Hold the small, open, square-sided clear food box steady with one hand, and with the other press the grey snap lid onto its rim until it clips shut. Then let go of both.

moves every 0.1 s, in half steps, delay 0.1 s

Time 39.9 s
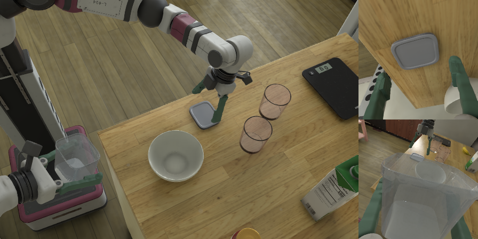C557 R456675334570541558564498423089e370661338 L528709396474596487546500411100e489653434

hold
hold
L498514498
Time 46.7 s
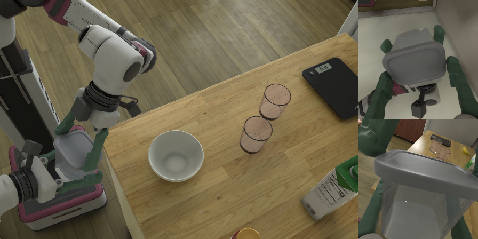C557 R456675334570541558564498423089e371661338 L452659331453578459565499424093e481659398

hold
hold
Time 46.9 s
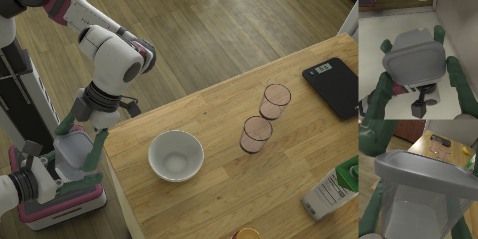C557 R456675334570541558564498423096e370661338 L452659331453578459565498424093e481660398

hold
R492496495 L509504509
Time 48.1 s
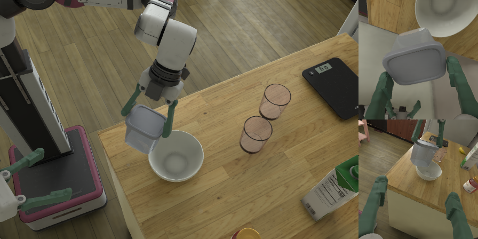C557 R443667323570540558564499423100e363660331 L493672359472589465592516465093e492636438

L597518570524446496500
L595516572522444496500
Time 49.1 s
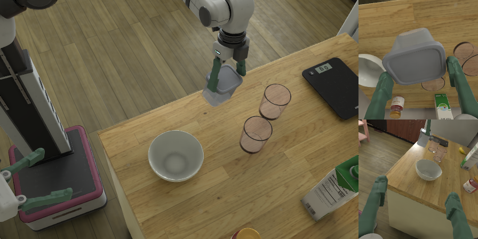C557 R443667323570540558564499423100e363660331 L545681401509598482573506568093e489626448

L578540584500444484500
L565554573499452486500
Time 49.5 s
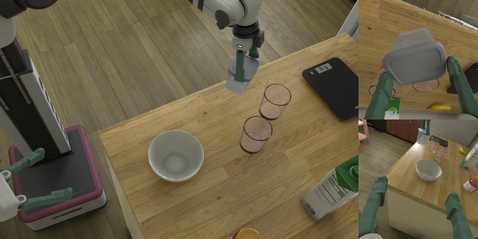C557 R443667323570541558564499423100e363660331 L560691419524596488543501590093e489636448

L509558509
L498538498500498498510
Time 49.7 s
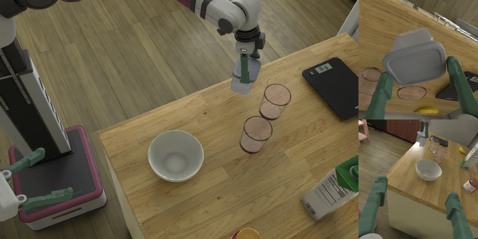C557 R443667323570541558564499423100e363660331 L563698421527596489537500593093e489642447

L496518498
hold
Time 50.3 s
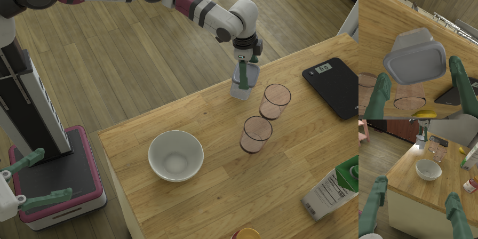C557 R443667323570540558564499423100e363660331 L563701421528595489536500593100e488643447

L496468502
L492446503
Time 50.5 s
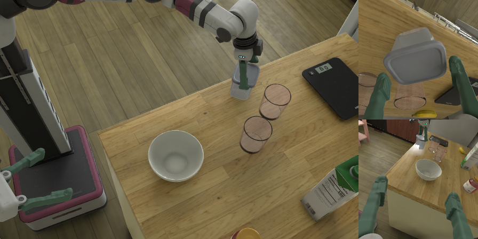C557 R443667323570541558564499423100e363660331 L563700421528595490536500593100e488640448

L487426505
L487424505
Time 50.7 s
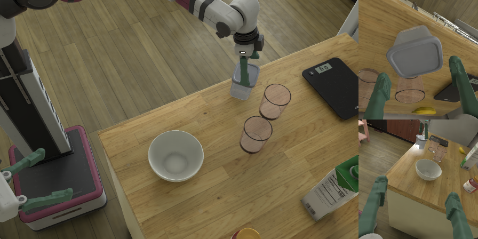C557 R443667323570541558564499423100e363660331 L562693421528595489536500593100e488632451

L490438503
L492460501
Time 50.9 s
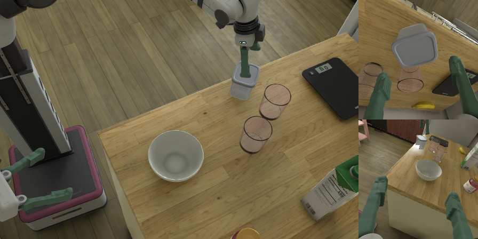C557 R443667323570540558564499423100e363660331 L561685422528595490536499593100e488623452

hold
hold
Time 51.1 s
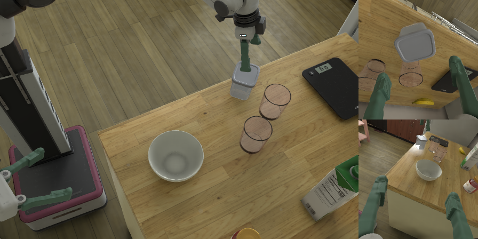C557 R443667323570540558564499423100e363660331 L560681422528595490536499593100e487620452

hold
hold
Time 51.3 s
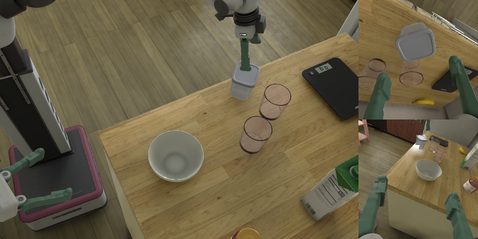C557 R443667323570540558564499423100e363660331 L560681422528595489536500593100e487620452

hold
hold
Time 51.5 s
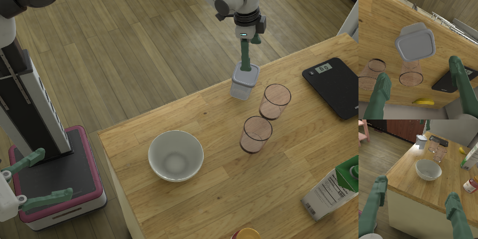C557 R443667323570541558564499423100e363660331 L560682422528595489536500593100e487620452

L500496500
hold
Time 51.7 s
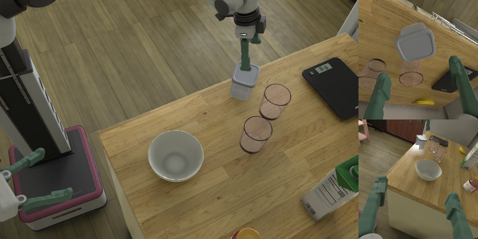C557 R443667323570540558564499423100e363660331 L560681422528595489536500593100e487620452

hold
hold
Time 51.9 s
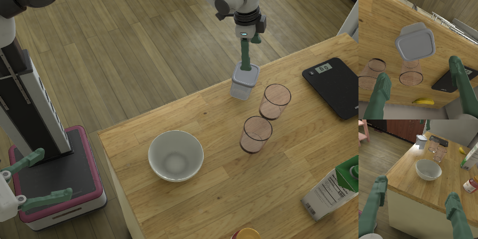C557 R443667323570540558564499423100e363660331 L560681422528595489536500593100e487620452

hold
hold
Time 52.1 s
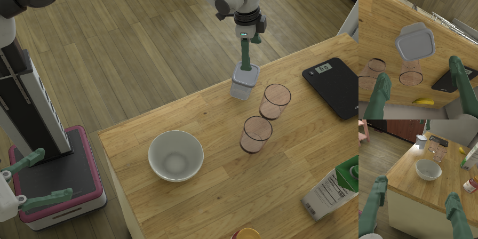C557 R443667323570540558564499423100e363660331 L560681422528595489536500593100e487620452

hold
hold
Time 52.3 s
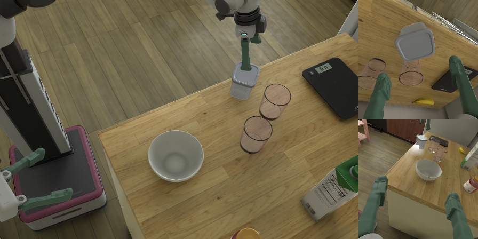C557 R443667323570540558564499423100e363660331 L560681422528595489536500593100e487620452

hold
hold
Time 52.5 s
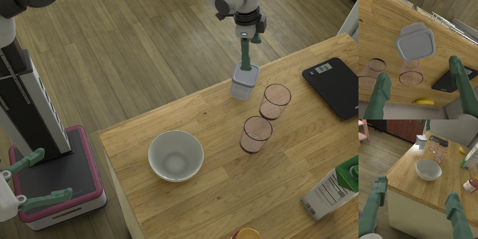C557 R443667323570540558564499423100e363660331 L560681422528595489536500593100e487620452

done
